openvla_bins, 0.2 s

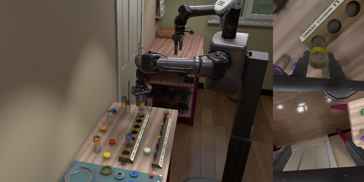R 294 -284 1806, -1 90 44, -41 40 -82, 110. L 27 78 1614, -1 89 45, -89 20 -41, 35. Base. Camera 912, 1 -90 -44

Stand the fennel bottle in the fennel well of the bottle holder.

128 128 128 128 128 128 255 129 133 130 126 128 128 2 128 128 128
